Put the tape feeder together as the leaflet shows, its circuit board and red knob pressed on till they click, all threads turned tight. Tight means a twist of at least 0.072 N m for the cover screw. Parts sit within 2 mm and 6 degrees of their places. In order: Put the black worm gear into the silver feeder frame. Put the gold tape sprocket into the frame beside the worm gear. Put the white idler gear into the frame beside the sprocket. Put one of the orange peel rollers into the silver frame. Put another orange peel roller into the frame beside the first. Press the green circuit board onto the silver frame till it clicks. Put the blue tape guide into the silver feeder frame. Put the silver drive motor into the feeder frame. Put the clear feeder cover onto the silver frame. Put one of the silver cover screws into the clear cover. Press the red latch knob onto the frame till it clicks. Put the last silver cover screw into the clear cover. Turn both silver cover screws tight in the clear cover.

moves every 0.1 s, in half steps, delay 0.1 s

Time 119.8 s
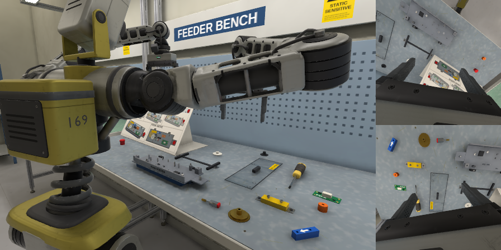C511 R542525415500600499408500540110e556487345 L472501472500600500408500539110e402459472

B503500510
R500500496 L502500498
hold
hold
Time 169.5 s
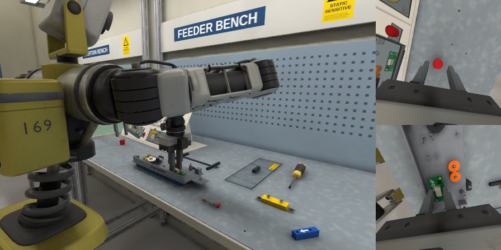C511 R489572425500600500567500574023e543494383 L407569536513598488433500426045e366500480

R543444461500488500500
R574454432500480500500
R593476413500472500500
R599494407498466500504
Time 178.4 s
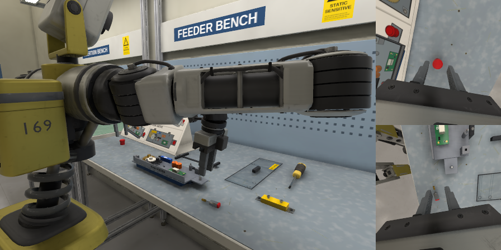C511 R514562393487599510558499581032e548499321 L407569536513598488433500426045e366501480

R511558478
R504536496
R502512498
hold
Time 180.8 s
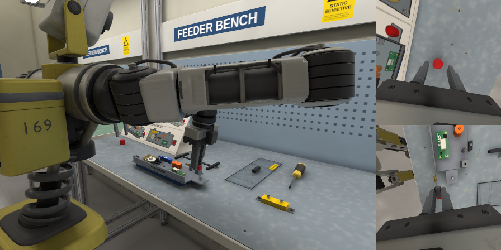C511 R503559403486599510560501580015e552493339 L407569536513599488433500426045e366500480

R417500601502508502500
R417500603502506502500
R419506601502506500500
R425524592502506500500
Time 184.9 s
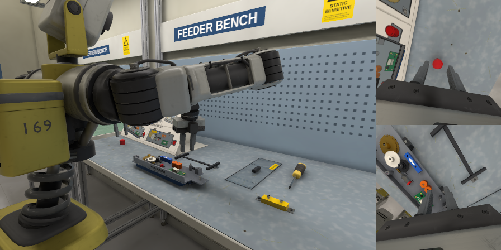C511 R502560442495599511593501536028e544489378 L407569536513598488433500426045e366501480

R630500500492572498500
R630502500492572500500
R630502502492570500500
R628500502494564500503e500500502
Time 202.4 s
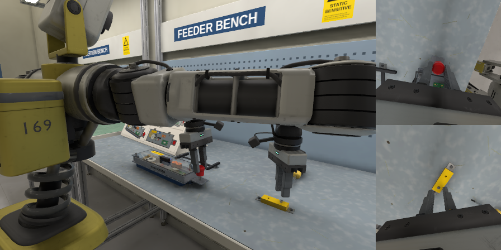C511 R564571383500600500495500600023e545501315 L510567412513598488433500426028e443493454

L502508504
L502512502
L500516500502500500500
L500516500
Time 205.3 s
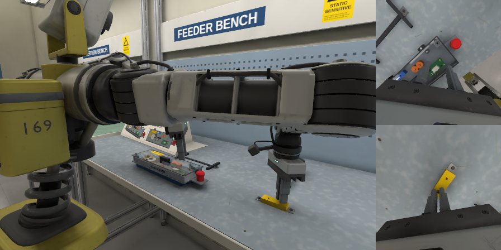C511 R565576383500600500495500600007e546502316 L494560425514599500497500400039e432479462

R480422515500472500500 L443496540498408506500e468460505
R461412529500450500500 L445496540498408506494
R436434550500430500500 L447498538496410506500
R418468565498416500500e520470553 L447498536496410504497
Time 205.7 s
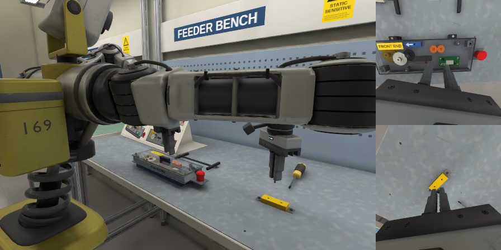C511 R559560388500600501469499595007e545500315 L481559434508600506562500421026e424471464

R412490569498412500500 L447498538496408504500
R414496567500412500500 L447498536496408502497
R414500565500412500500 L445498536496410502500
R414500565500412502500 L443498538494410502500e450476508
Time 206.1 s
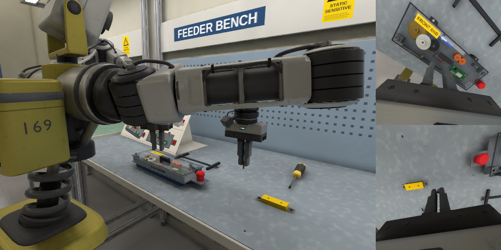C511 R540557402501600500416501555007e550495329 L470558442502600505598499479020e416466466

R410502569500412502500e505474598 L439496540494410500500
R406502571502414500500e497476606 L437496542496410500500
R406508571502424500500e489486610 L429502548496412498500
R414520565500438502500e483496607 L428508550496420498500
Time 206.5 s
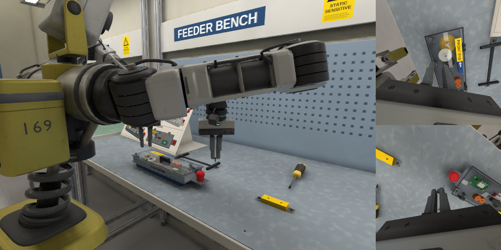C511 R519558417501600500400501492007e551489351 L456558451499600502589500546020e403461468

R441534544500464502500 L443522540498450500500e445512518
R473542521502488500500 L467532523500480500500e469530523
R494530506502498500500 L486524508e487524516
hold
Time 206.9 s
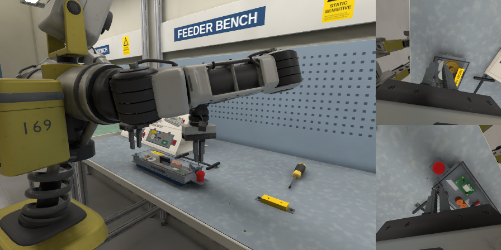C511 R509565425500600500405500469007e548491368 L445563458500600500570500571020e390463472

L500500500
hold
R500502500 L500502502500496500500
R500504500 L500514502500478500500e500520510
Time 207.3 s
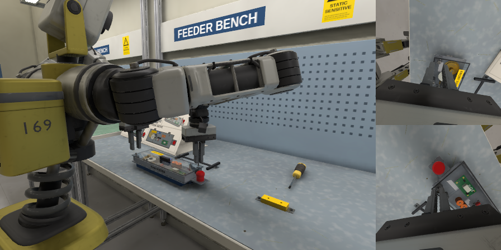C511 R509565426500600500405500469007e548491368 L445563458500600500570500571020e390464472

R500506498 L500526502500464502500e504530516
R500508498 L500528502500474502500e508526514
R500508500 L500522500500490500497e504520510
R500508500 L500512500e498518508
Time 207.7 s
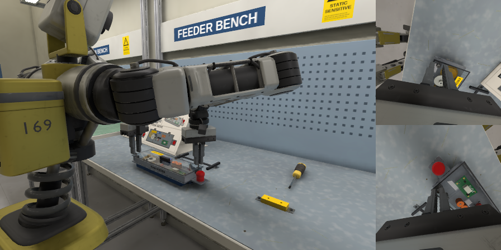C511 R509567425500600500405500469007e548492368 L445568458499600500556500583020e391469475

R500508500 L500506500500500500481e494516508
R500508500
R500506500
hold
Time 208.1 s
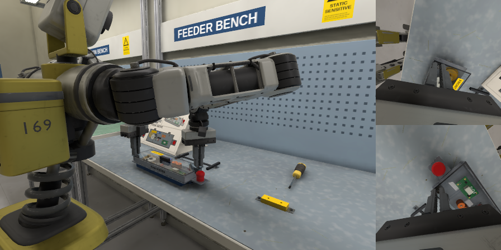C511 R509568425500600500405500469007e548492369 L445569458499600500555500583008e390472476

hold
R500502500500548500500 L502502500500550498500e477540517
R500502500500598500500 L502502500500600498500e469556523
R500502500500616500500 L502502500498618498500
R500502500500616502500 L500502500500620500500
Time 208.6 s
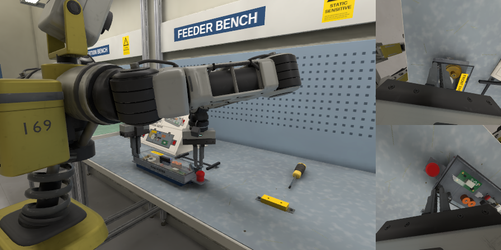C511 R509568425501600500400501504007e548492369 L445569459500600500581500558008e387478479

R500502500500616502500 L500502500500620500500
R500502500500616500500e500496500 L500502500500620500500e496508502
R502504500500616500500 L500502500500618500500
R502504500500616500500 L500502500500618500500e500502500
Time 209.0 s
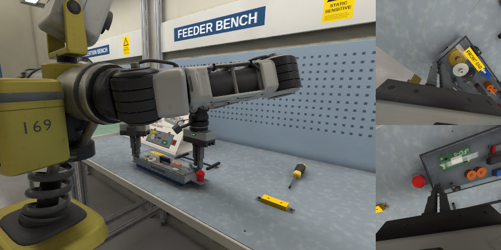C511 R509568425500600500440500580007e548493369 L445569459500600500596500472008e385481480

R502504500500616500500 L500502500500618500500
R502504498500616500500e498498502 L500502500500618500500
R502504498500616500500 L500502500500618500500
R502504498500616500500 L500502500500620500500e502504500
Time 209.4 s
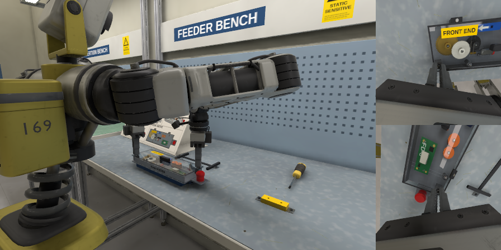C511 R509569426500600500523500597007e548492369 L446569458500600500539500408008e385482480

R500504498500616500500 L500502500500620500500
R500504498500616500500 L500502500500618500500
R500504498500616500500e500496502 L500504500500618500500e502504500
R500504498498616500500 L500504502500618500500
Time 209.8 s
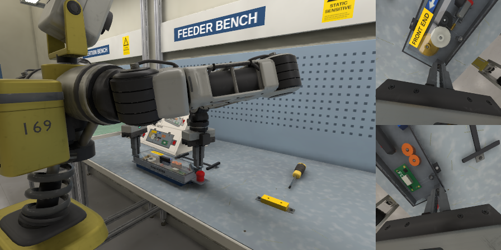C511 R509569426500600501589500545007e548493369 L446569458500600500452500412008e384483480

R500504498498616500500 L500504502500618500500
R500504498500616500500 L500504502500618500500
R500504498500616500500e500498500 L500504502500618500500e502502500
R500504498498616502500 L500504502500618500500
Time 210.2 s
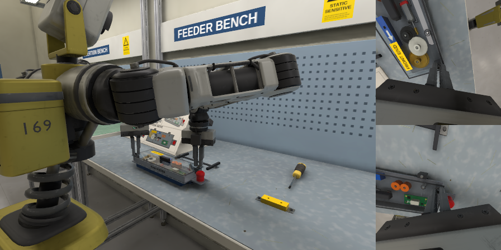C511 R509569426500600501592500460007e548493369 L445569458500600500401500483008e384484481

R500504498498616502500 L500504502500620500500
R500504498500616500500e500498502 L500504502500620500500e500502500
R500504498500616500500 L500504502502618500500
R500504498500616500500 L500504502502618500500
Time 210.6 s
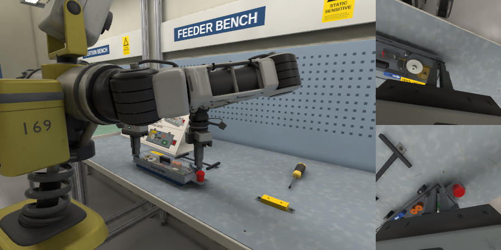C511 R509569426500600501528500404007e548492369 L445569458500600500425500567008e384484481

R500504498498616502500e500498500 L502504502500618500500
R500504498500606502500 L502504502500610500500
R500504500500566500500 L502504500500568500500
R500504500498524500500 L502504500500524500500
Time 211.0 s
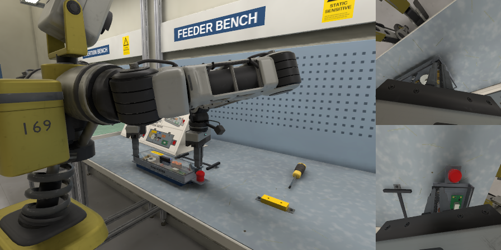C511 R509569425500600501446501416007e548492369 L445569458500600500503500600008e383485481

hold
hold
R500504500500452500510 L502504500500452500510e502494500
R500504500500404500500 L502504500500406500509
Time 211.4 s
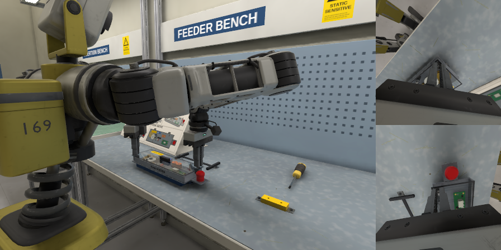C511 R509569425500600500437500422007e548492369 L445569458500600500514500599008e383486481

R500504500500386500500 L500504500500388500500e500496500
R500502500500384500500 L500500500500386498500
R500502500500386500500e500498500 L500502502500388500500e504494498
R500504500500386500500 L500502500500388500500
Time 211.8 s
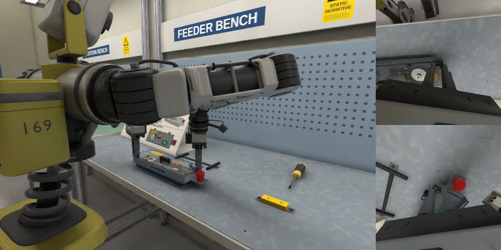C511 R509569425500600500511500401017e548493369 L445570458500600500441500580017e384485481

R500504500500386500500 L500502500500388500500
R500502500500386500500 L500502502500388500500
R500502500500386500500e500498502 L500502500500388500500e500498500
R500502500500386500500 L500502500500388500500
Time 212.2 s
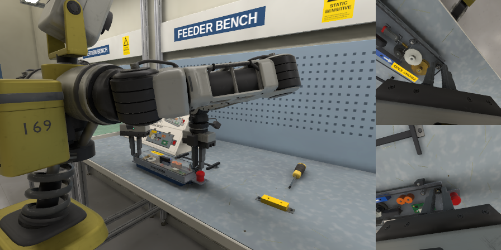C511 R509570425500600500582500443017e548493369 L445570459500600500400500509017e384484481

R500502500500386500500 L500502500500388500500e504494498
R502502500500386500500 L500502500500388500500
R502502500500386500500e500498500 L500502500500388500500
R502502500500386500500 L502502500500388500500
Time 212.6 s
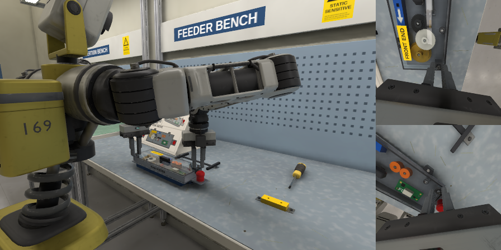C511 R509570425500600500597500526017e548493369 L445570458500600500427500431017e384483481

R500502500500386500500 L502502500500388500500e502496500
R500502500500386500500 L500502500500388500500
R502502500500386500500 L500502500500388500500e504494498
R502502500500386500500 L500502500500388500500
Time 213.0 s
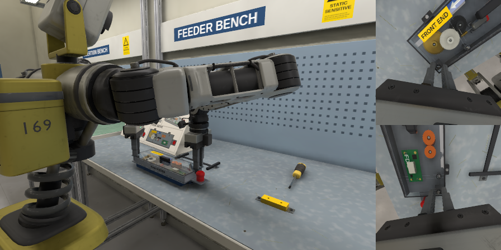C511 R508570425500600500543500590017e548493369 L446570458500600500503500400017e385483481

R500502500500386500500e500496500 L500502500500388500500
R498502502500386500500 L500502500500388500500
R500502502500386500500 L500502500500388500500e504494498
R502502500500386500500 L500502500500388500500
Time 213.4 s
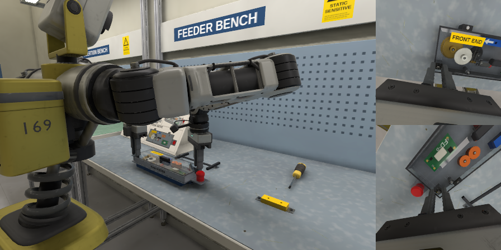C511 R509570425500600500460500592017e548493369 L446570459500600500577500436017e385482480

R500502498500384500500e500498500 L500502498498388500500
R500502500500384500500 L500502500498388500500
R500502502500386500500 L500502502500388500500e506494498
R500502500500394500483 L500502500500394500483
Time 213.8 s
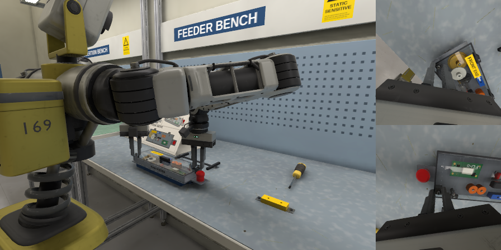C511 R509570425500600500404500528017e548493369 L445570458500600500599500515017e385481480

R500502500500434500500 L500502500500434500500
R500502500500476500500
hold
R500504500500510500500 L500502500500508500500
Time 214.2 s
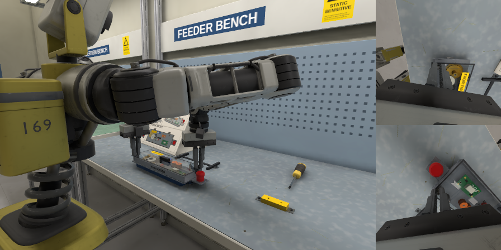C511 R509570425500600500403500477008e548493369 L445570458500600500579500561008e386480480

R500504500500550500500e500496500 L500502500500548500500
R500504500500592500500 L500502500500592500500
R500504500500612500500 L500502500500612500500e500504500
R500504500500616500500 L500502500500614500500
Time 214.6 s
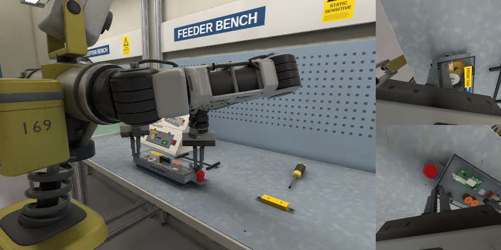C511 R509570425500600500401500512008e548493369 L445570459500600500595500531008e385481480

R502504500500616500500e500496500 L500502500500614500500
R502504500500616500500 L500504500500616500500
R502504500500618500500 L500504500500616500500
R502504500500618500500 L500504500500614500500e502500500
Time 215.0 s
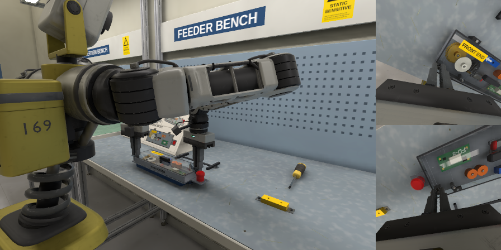C511 R508570425500600500444500583008e548493369 L445570458500600500585500448008e385482480

R502504500500616500500 L500504500500614500500
R502504500500616500500e500498500 L500504500500614500500
R502504500500618500500 L500504500500614500500
R502504498500618500500 L500504500500614500500
